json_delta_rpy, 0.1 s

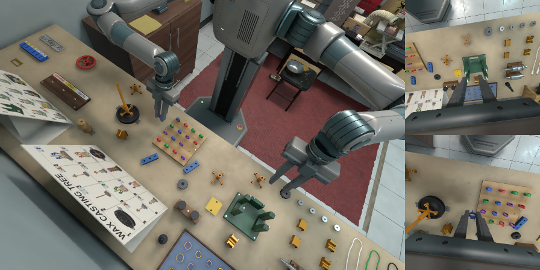R 575 -64 948, 23 2 -97, -1 100 2, 21. L 604 454 1119, 26 0 -97, 0 100 0, 35. Base. Camera 906 287 1696, -44 -18 -88, -58 81 12

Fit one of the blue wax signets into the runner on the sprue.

{"right": {"position": {"x": -0.8, "y": -25.5, "z": 0.0}, "rotation": {"roll": 0.3, "pitch": -0.1, "yaw": -0.1}, "grip": 0.00}}
